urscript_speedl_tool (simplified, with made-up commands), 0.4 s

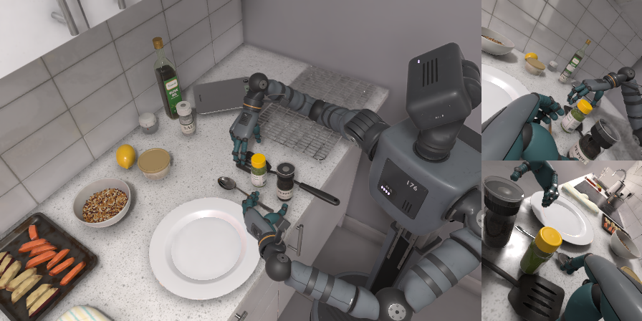R -25 878 843, 4 100 -3, -56 0 -83, 96, tips 15 -9 124, 24 102 126, 6 103 126, -10 40 66, -21 40 59. L 29 836 603, 41 33 85, 89 3 -45, 70, tips 15 -4 124, 21 -89 125, 4 -89 125, -13 -90 122, -28 -91 109. Camera 947, -5 74 67, 100 6 0

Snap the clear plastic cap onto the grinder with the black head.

right: speedl(in_tool([-0.001, -0.001, 0.081, -0.01, 0.08, -0.01]), a=5)
right: rq_move(0)
right: set_thumb([0.000, 0.000, 0.000])
right: set_index([0.000, 0.000, 0.000])
right: set_middle([0.000, 0.000, 0.000])
right: set_ring([0.000, 0.000, 0.000])
right: set_little([0.000, 0.000, 0.000])
left: speedl(in_tool([0.000, 0.000, 0.000, 0.00, 0.00, 0.00]), a=5)
left: rq_move(68)
left: set_thumb([0.000, 0.000, 0.000])
left: set_index([0.000, 0.000, 0.000])
left: set_middle([0.000, 0.000, 0.000])
left: set_ring([0.000, 0.000, 0.000])
left: set_little([0.000, 0.000, 0.000])
